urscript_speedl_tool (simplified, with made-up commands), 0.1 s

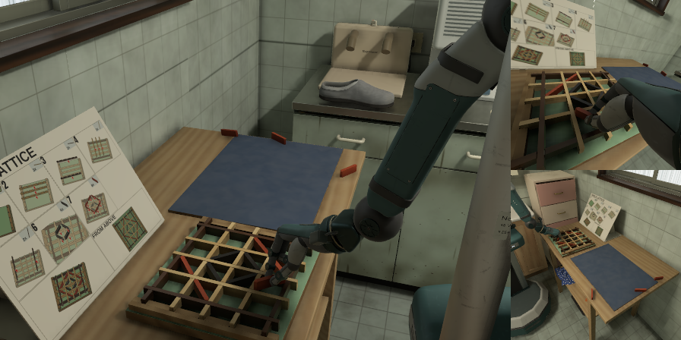R 39 601 764, -46 87 -16, -45 -8 89, 0, tips 16 36 124, 16 54 126, 6 42 63. Base. Camera 662, 1 45 89, 100 -1 0

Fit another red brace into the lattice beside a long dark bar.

speedl(in_tool([-0.008, 0.005, 0.008, 0.00, 0.00, 0.00]), a=5)
rq_move(255)
set_thumb([0.000, 0.000, 0.000])
set_index([0.000, 0.000, 0.000])
set_middle([0.000, 0.000, 0.000])
set_base([0.000, 0.000, 0.00])
